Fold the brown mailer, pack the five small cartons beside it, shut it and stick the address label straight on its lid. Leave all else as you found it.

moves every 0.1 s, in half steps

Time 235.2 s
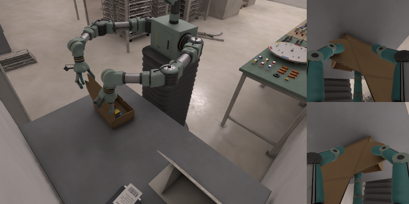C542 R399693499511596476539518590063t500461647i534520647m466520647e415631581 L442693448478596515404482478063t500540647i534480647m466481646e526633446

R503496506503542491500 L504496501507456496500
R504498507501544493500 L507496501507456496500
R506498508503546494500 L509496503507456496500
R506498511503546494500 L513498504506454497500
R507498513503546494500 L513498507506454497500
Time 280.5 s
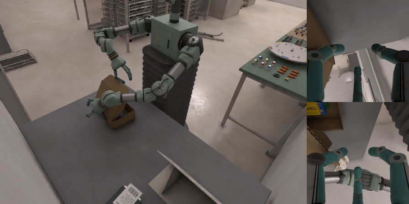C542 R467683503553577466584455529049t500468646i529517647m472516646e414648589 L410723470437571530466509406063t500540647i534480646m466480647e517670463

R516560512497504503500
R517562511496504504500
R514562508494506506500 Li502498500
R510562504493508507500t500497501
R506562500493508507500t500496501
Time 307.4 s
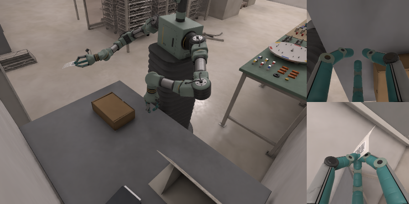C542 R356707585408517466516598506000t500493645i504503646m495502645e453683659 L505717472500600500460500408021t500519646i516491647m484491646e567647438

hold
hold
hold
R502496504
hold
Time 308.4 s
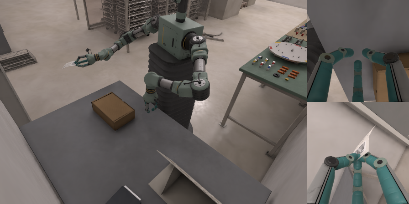C542 R359707583408518464516598506000t500493645i504503646m495502645e453683660 L502717472500600500460500408021t500519646i516491647m484491646e565647438

R596502415501478498500 L385474487502492501500
R603502409501476498500 L376474485502490501500
R605502406501474498500 L374472486502490501500
R605502406501474498500 L376472485500490503500
R606502404500474497500 L376472485500492503500
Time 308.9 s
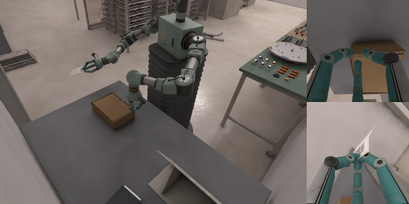C542 R379708564416519449516598510000t500493645i504503646m495502645e455686659 L477712468500600501467501406021t500519646i516491647m484491646e545645442

R606500404500474497500 L378472484500492503500
R608500406500474497500 L376472485502492504500
R606500404501474498500 L376472485502490504500
R605502406501474498500 L376472485500490503500
R606502404501474498500 L384474486500490503500
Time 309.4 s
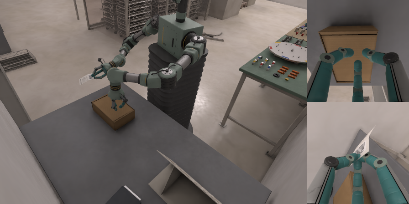C542 R401709544427521435516598514000t500493645i504503646m495502645e456691652 L451707465498600503473502404021t500519646i516491647m484491646e524642452

R605502406501474498500 L417480491
R605500406501474498500 L456488495
R606500404501474498500
R607500403501474498500
R607502403501474498500
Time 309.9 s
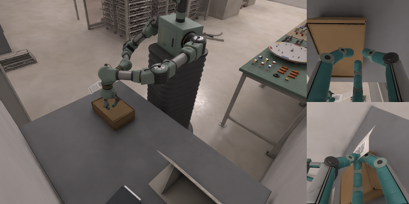C542 R422710524440523424515597517000t500493645i504503646m495502645e457697641 L443705464498600503475502403021t500519646i516491647m484491646e515640459

R605502403500474497500
R603502405500474497500
R603502405500474497500
R605502406501474498500
R600500410501476498500
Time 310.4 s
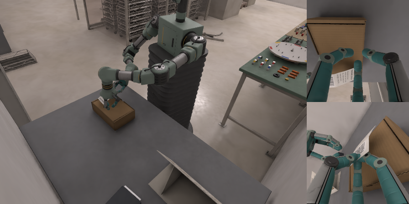C542 R441711506453523415513597520000t500493645i504503646m495502645e458702625 L442705464497600502475502403021t500519646i516491647m484491646e515641459

R572500437501482498500
R541498465
hold
hold
hold
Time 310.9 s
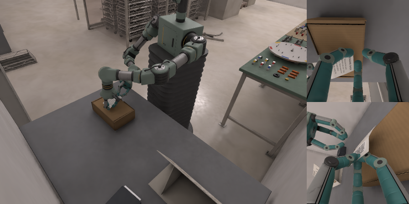C542 R451711497460524412512597521000t500493645i504503646m495502645e459702618 L443705464497600503475502403021t500519646i516491647m484491646e515641459

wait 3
R500498503
hold
hold
R500504500 L494512525
R498510496 L484526548
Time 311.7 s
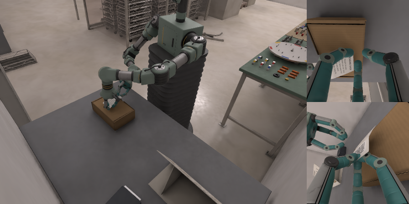C542 R451711498460524412512597521000t500493645i504503646m495502645e459702618 L443705464497600502475502403021t500519646i516491647m484491646e515641459

R498524496 L476540569500502500500
R497534498 L474542575
R498540499 L474544575500502500500
R498540499 L475544571
R500528500 L485552551
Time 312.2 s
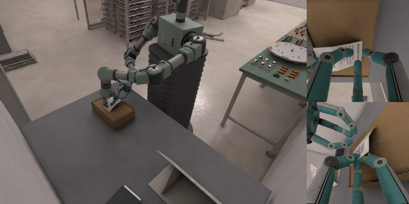C542 R450718497460524412512597521000t500493645i504503646m495502645e462704618 L437714478498600503474502404021t500519646i516491647m484491646e508647467

L493558530
L500554510
L503542502
L503524500
hold
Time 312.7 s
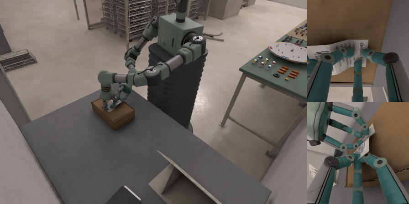C542 R450720497460524412512597521000t500493645i504503646m495502645e462705618 L435723481497600502474502403020t500518646i515491646m484491646e506652471

Li502499501
Lt500501501
L505512504
Lt500502501i503499501
hold
Lt500502502
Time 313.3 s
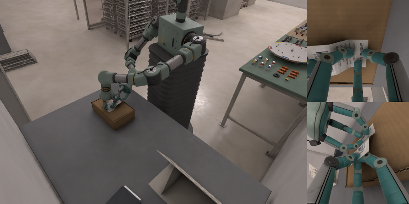C542 R450720497460524412512597521000t500493645i504503646m495502645e462705618 L435723481497600502474501403020t500518646i515491646m484491646e506652471

Rt500515491i480488484m519489485 Li504498502
Rt500499500i499500500m501500500
Rt500499500i501501500m499501500 Lt500504502i502499501
R500498500t500498500i502501500m498501500
Rt500497499i503502499m498501499
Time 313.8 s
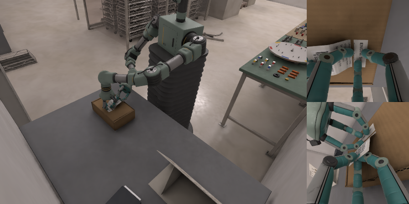C542 R450720497460524412512597521002t500489646i506504646m492504646e462705618 L435723481497600502474501403020t500517646i516491646m484490646e506652471

Rt500494500i508504500m495503500 Lt500505502
Rt500494500i509505500m495503500 L505512504
Rt500497501i510505501 Lt500505503i503499502
Ri509504502
Ri508503502 Lt500506503
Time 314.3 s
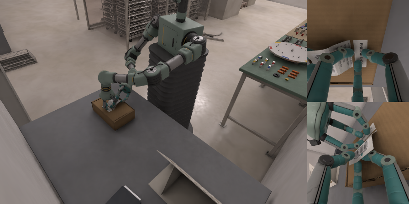C542 R450720496460524412512597521015t500484646i513509645m487507646e462705618 L435723481497600502474501403020t500517646i516491646m484490646e506652471

Ri507502502m499501500
Ri506501502
R505498506t500497500i508502501m497502500 Lt500507503
R517496518i508502501 Li504498502
R528496529i508502501 Li505498502
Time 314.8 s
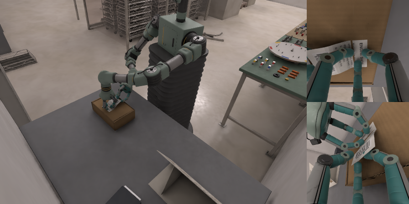C542 R451720497460524412512597521021t500482646i518511646m485509646e463705618 L435723481497600502474501403020t500518646i516491647m484490646e506652471

R535496536i506501502
R522488541496506502500t500491500i505503500m491505500 Lt500508503i505498501
R492474544492518507500t500482500i510507499m484509500
R461462549489528512500t500483500i510507499m485509500 Lt500508503
R443456550486534515500i507505500
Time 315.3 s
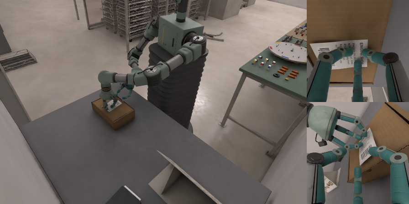C542 R451716507451519415510598516055t500464646i531518646m470517646e467708625 L435723482497600502474501403022t500518646i518490647m484490646e506652471

R436454552484536515500 L504506501t500508503
R435454551484538515500 L504492501i502498501
R435452551484538515500 L516484512t500508503
R437450551484538515500 L538480533i500499500
R439450552485538516500 L546486542t500502500i497501499
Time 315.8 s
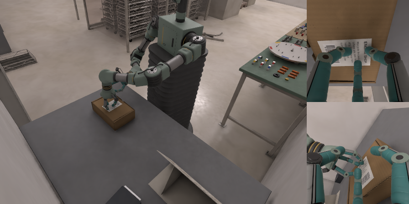C542 R437708516431506428503600505059t500462646i532519647m468519646e474712629 L437722483497600502474501404029t500526649i520489648m484490646e507651469

R441450553485538516500 L539500534t500495498i497502499
R451458543488532513500 L522514517t500494497
R467474528 L508522506t500495498
L502520501
hold
